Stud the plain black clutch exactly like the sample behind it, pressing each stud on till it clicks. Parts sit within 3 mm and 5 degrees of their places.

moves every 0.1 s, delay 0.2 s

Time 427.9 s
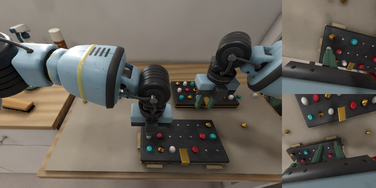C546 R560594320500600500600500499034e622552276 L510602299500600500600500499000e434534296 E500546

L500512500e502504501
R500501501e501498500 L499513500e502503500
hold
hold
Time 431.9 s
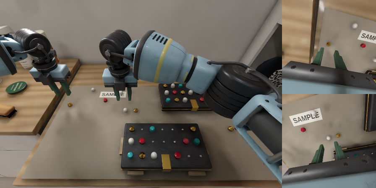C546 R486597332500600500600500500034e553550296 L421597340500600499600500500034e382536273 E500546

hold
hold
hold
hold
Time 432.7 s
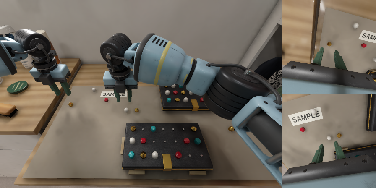C546 R486601332500600500600500500034e554551297 L421597340500600500600500500034e383536274 E500546

R500526501
R500520500
R500514500
R500509500
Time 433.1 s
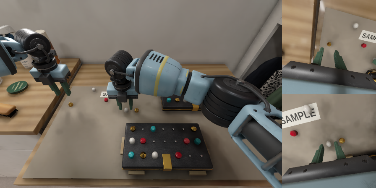C546 R487613332500600500600500500034e554558296 L421597340500600500600500500034e383536274 E500546

R500504500
hold
hold
R500501500500500500466
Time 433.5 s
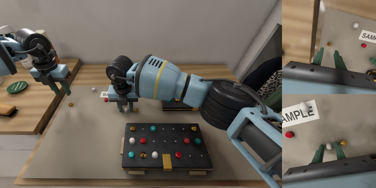C546 R487617332500600500600500500034e554560295 L421597340500600500600500500034e383536274 E500546

hold
R500500500
hold
hold
hold
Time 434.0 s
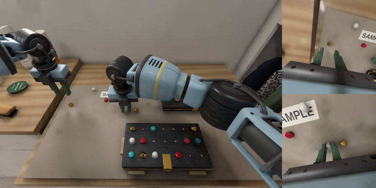C546 R487617332500600500600500500018e554560295 L421597340500600500600500500034e383536274 E500546

R500492500 L500501500
R500477499 L500502500
R506466496 L500504500
R516463492 L500505500
R527471487 L501505500
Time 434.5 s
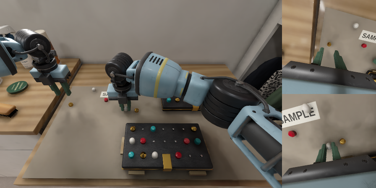C546 R487613332500600500600500500018e555558296 L421598340500600500600500500034e383536274 E500546

R537483482 L501504500
R542493479 L501505500
R543498478 L501505500
R543500479 L500505500
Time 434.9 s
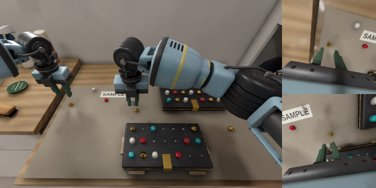C546 R498600327500600501600500500018e569553297 L421600340500600500600500500034e383537274 E500546

R543501479 L500505500
R543502478 L500505500
R544502478 L500505500
R542501479 L500505500
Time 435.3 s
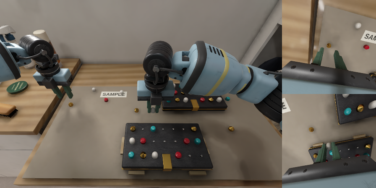C546 R517599317499600501600501500018e589554294 L421602340500600500600500500034e383538274 E500546

R539501480 L500504500
R533501483 L500504500
R524502488
R515502493 L500502500
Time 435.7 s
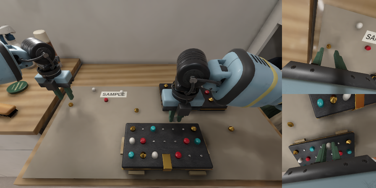C546 R535599308500600501600500500018e608555286 L421604341500600500600500500034e383539274 E500546

hold
hold
R500500500499500500500
hold
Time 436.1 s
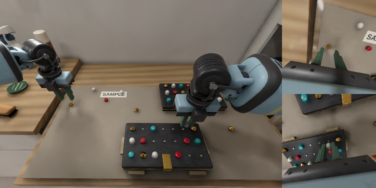C546 R542600304500600501600500500018e615555281 L421605341500600500600500500034e383539274 E500546

hold
R499510500 L500509499
R499520501 L499517499501500500500
R499518500 L499521499
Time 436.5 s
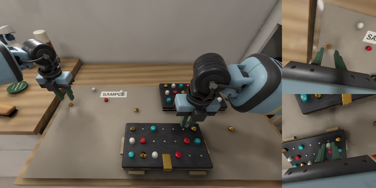C546 R542600304500600500600500500018e615555281 L421605341500600500600500500034e383539274 E500546

R499510500 L500518500
R500507500 L500514500
R500506500 L500509500
L500505500
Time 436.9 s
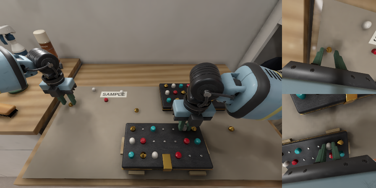C546 R542607304500600500600500500018e614559281 L421613340500600500600500500034e383543275 E500546

R500501500
hold
hold
R500500500500500500510 L500500500500500500466
R500500500500500500508
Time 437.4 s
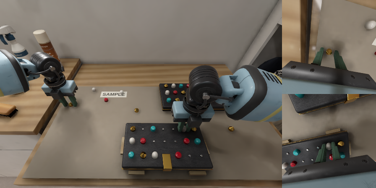C546 R542608305500600500600500500018e615560281 L421615340500600500600500500034e384544275 E500546

hold
hold
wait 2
R500495500 L501490500
R500485500 L501473499
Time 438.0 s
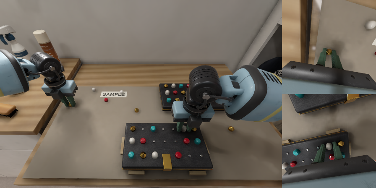C546 R542608305500600500600500500026e615560281 L421615340500600500600500500018e384544275 E500546

R500483500 L509463495e499481498
R500491499 L523463488
R500498500500500500475 L535473483
R501501500 L539487480
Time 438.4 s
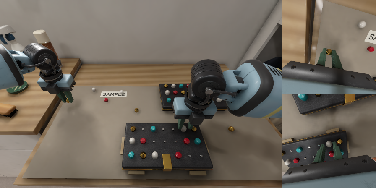C546 R542603305500600500600500500026e615557281 L423606339500600501600500500018e383539274 E500546

R500502500 L536496481
R500504500 L528499485
R500504500 L517500491
R500503500 L507500496
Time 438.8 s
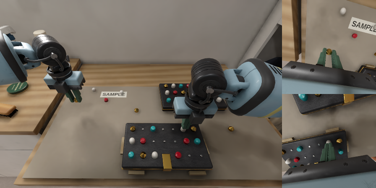C546 R542603304500600500600500500000e614557281 L439598332500600501600500500018e385536276 E500546

hold
R500502500
hold
hold
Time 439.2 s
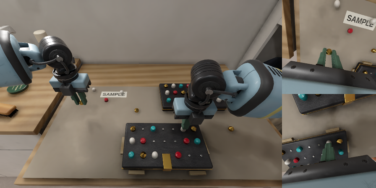C546 R542604305500600500600500500000e615558281 L443598329500600501600500500018e387536277 E500546

R500507500
R500512500
R500512500
hold
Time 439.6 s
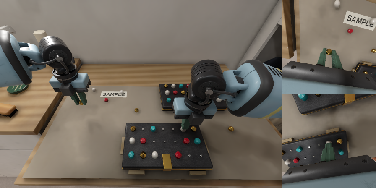C546 R542604305500600500600500500000e615558281 L443598329500600501600500500018e387536277 E500546

L500501502
hold
R501509500 L503500500
R505499503 L513500495
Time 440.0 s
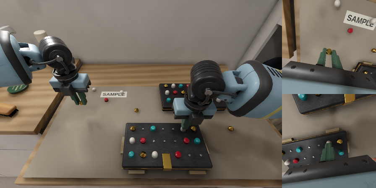C546 R542604305500600501600500500000e615558282 L443598329500600501600500500018e387536278 E500546

R512488508500500500534 L525500489e511495508
R524484518500501500500 L534499484e514494510
R535489524500502500500 L539499480499500500500e517495512
R539496527500503500500 L539500479
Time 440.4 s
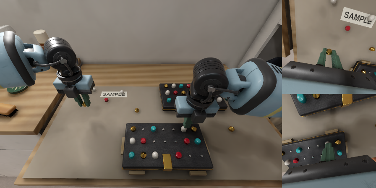C546 R545602306500600500600500500000e616557280 L449598326500600501600500500018e389535278 E500546

R540498529500503500500 L539500480
R540499528500503500500 L539500480
R540500528501503500500 L539501480
R540500528501503500500 L540500480
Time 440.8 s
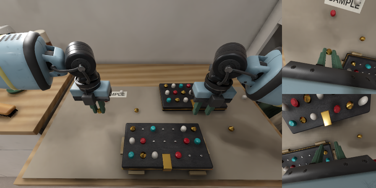C546 R561599318500600500600500496034e623554275 L466598318500600500600500500018e398533284 E500546

R540500528500503500500 L540500480e531497513
R539500529500503500500 L539500480e533496512
R539500528501503500500 L538500481e533495510
R540500528501503500500 L538501481e535497509
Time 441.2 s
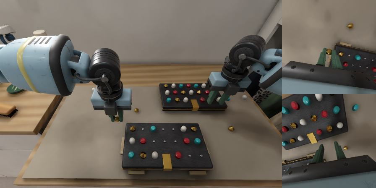C546 R579599330500600500600500492034e627553271 L484598309500600500600500500018e410532291 E500546

R539500528 L538500481e537500508
R536506526500502499500 L537501481e535501506
R532510523501503499500 L534501483
R521514515501503500500 L526501488
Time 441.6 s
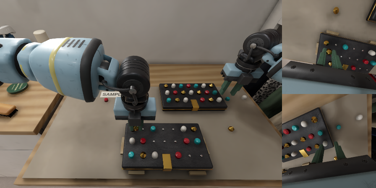C546 R596599343499600500599500488034e626552273 L501598301500600500600500500018e425531295 E500546

R510518508500503500500 L518503491
R503510504 L509501495
R500503501
hold
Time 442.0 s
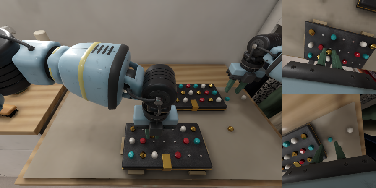C546 R606606350499600500599500484034e623553275 L513599295500600500600500500018e437532296 E500546

hold
R502511498 L500510500
R503520496 L501519499
R502523497 L501517499
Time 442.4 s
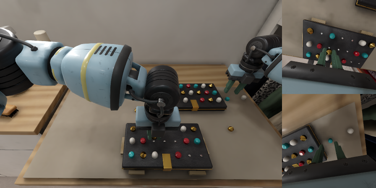C546 R607606350500600500599500483034e623554275 L514599295500600500600500500018e438532296 E500546

R501519499 L501510500
R500514500 L500507500
R499510500 L500506500
hold
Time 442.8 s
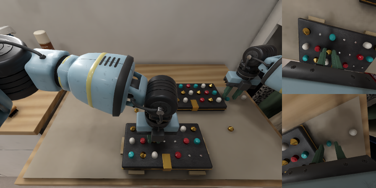C546 R608615349500600500599500483034e623557274 L514606294500600500600500500018e439536297 E500546

hold
hold
R501500500500501500466 L500501500500500500510
L500501500500500500507
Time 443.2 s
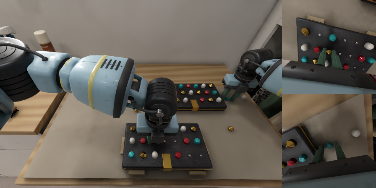C546 R607618349500600500599500483034e623558274 L514607295500600500600500500018e439537297 E500546

R500500500500500500500
hold
R500500500
hold
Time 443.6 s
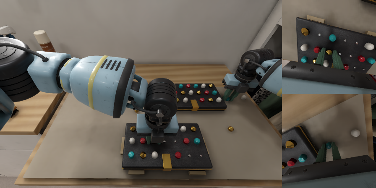C546 R607618349500600500599500483018e623558274 L514608294500600500600500500025e439537297 E500546

R500491500 L500494500
R499474500 L500484501
R491462495500498500500 L500483501
R478462486500495500500 L499491500
R468473480500493500500 L499498500500499500475
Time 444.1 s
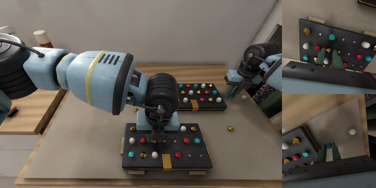C546 R607610349500600500599500483018e623556274 L514603295500600500600500500025e438535297 E500546

R463486477499492500500 L500500500
R465496479499492500500 L500502500
R472500484499493500500 L500504500
R483501490499495501500 L500505500
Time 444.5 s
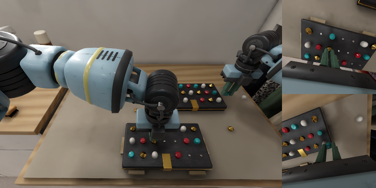C546 R593600340500600501600500494018e626553272 L514602295500600500600500501000e438534297 E500546

R493500496500497501500
hold
hold
hold
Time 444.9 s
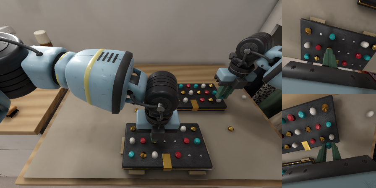C546 R587600337500600500600500500018e627553272 L514603295500600500600500501000e438535297 E500546

R500501500
L500505500
L500510500
L500512500
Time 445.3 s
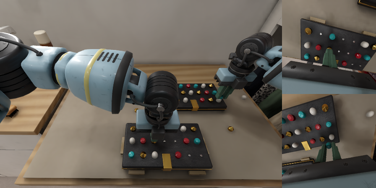C546 R586600337500600500600500500018e627553272 L514603295500600500600500501000e438535297 E500546

L500512500
hold
hold
R489500495 L496499507
R477500487 L491488517500501501534
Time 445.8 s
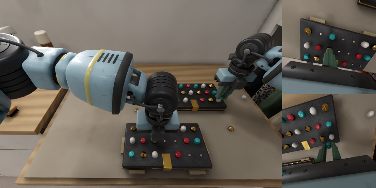C546 R587600337500600500600500500018e627553272 L514603295501600500600499501000e438535297 E500546

R470499483 L484486531
R467499480 L478491541
R465500479499500500500 L475497547e480499498
R466501480e492500509 L475499548
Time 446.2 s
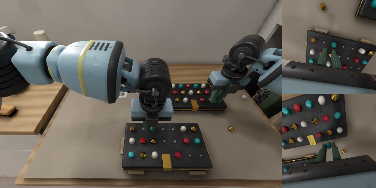C546 R576600331500600501600500500018e626554272 L509599304500600500600500500023e434533296 E500546

R466501480 L475500548
R466500480500500500500 L475500547
R466500480 L475500547
R466500479 L475500547
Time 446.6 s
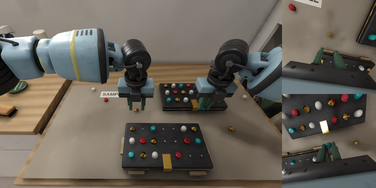C546 R561599321500600500600500500018e623554275 L497598325500600500600500500034e427534295 E500546

R466501479 L476500547
R467501480 L476501547
R469501482 L477505544501500500500
R471501483 L480509539
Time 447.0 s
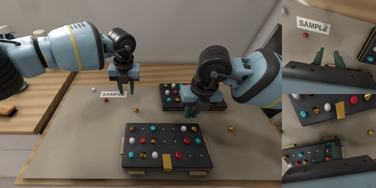C546 R546599312500600500600500500018e616555280 L486598346500600499600500500034e427537296 E500546

R477501486 L487514526
R484501490 L494516514
R492500495 L498511506
R498500499
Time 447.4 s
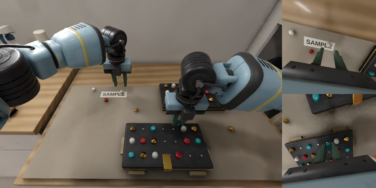C546 R534600305500600500600500500018e608557285 L478603360500600499600500500034e434541297 E500546

hold
hold
R500511500500500499500 L501510499
R500520500 L501519498
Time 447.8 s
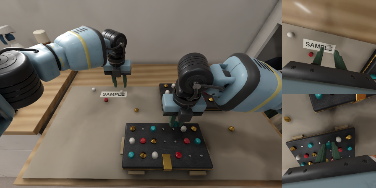C546 R533600304499600500600501500018e606557286 L478604360500600500600500500034e435543297 E500546

R500518500 L501522498
R500510500 L500518499
R500507500 L500514499
R500506500 L500510500
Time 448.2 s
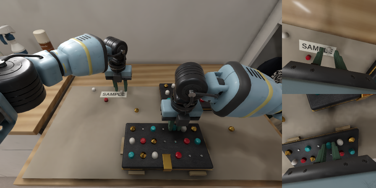C546 R533606304500600500600500500018e606560286 L478612360500600500600500500034e435546297 E500546

hold
hold
L500501500
hold
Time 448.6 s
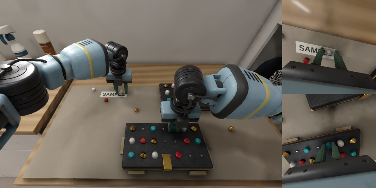C546 R533608304500600500600500500018e606561286 L478615360500600500600500500034e435549297 E500546

hold
hold
R500502500500500500510 L500500500500500500466
R500502500500500500507
hold
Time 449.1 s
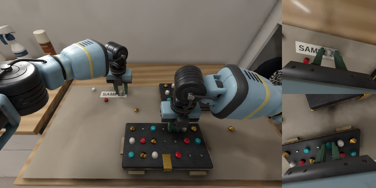C546 R533608304500600500600500500018e606561286 L478616360500600500600500500034e435549297 E500546

hold
hold
hold
R500495501 L500490500
R500488501 L501473499
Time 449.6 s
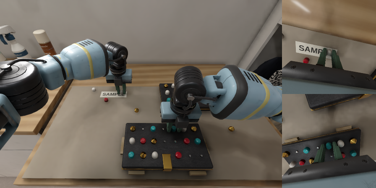C546 R533608304500600500600500500025e606561285 L478616360500600500600500500018e435549297 E500546

R500487501 L505462490e490475499
R500493500 L511463476e484473498
R500498500500500500475 L516473466
L519487460
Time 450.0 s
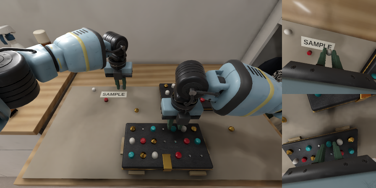C546 R533604305500600500600500500025e606560286 L480604357500600500600500500018e433543297 E500546

R500502500 L517496463
R500505500 L513500471
R500505500 L509501482
L504501493
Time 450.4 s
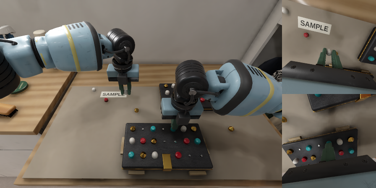C546 R533604305500600500600500500000e606559286 L486598343500600501600500500018e426536296 E500546

hold
hold
L500500500
R500506500
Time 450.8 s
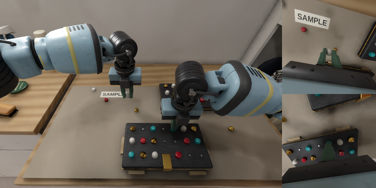C546 R533605305500600500600500500000e606560286 L489598338500600500600500500018e425536295 E500546

R500511500
R501513500
hold
hold
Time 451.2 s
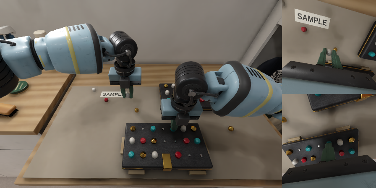C546 R533605305500600501600500500000e606560286 L489598338500600500600500500018e425536296 E500546

hold
hold
R506499503 L503500497
R514487507499500500534 L505500492
R528484514500502500500 L507499488
